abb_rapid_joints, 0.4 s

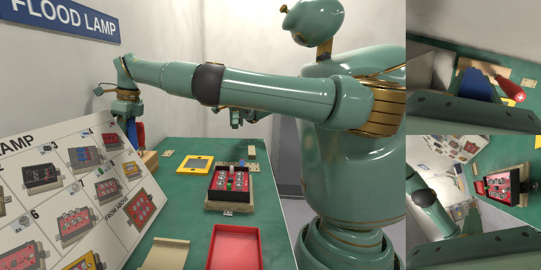R joints 66 44 -50 138 -107 55 -114, 387 5 967, 2 94 -34, -1 -34 -94, 0. L joints 116 4 -90 37 125 -107 67, 721 96 945, 18 -2 -98, -1 -100 2, 42. Torso joints 181. Base. Camera 364 729 1137, 17 -95 -27, -99 -17 -3
T_ROB_R: MoveAbsJ [65.8,44.5,-49.9,138.5,-107.2,54.6,-113.9], vmax, fine, tool0;
T_ROB_R: g_MoveTo 0.0;
T_ROB_L: MoveAbsJ [115.7,4.0,-90.3,37.3,124.8,-107.2,66.9], vmax, fine, tool0;
T_ROB_L: g_MoveTo 41.9;
Set_torso [181.2];
Set_base [0.0,0.0,0.0];

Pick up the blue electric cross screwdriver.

T_ROB_R: MoveAbsJ [65.8,44.5,-49.9,138.7,-107.4,54.6,-113.7], vmax, fine, tool0;
T_ROB_R: g_MoveTo 0.7;
T_ROB_L: MoveAbsJ [117.4,4.2,-89.7,37.8,125.9,-109.1,68.0], vmax, fine, tool0;
T_ROB_L: g_MoveTo 31.7;
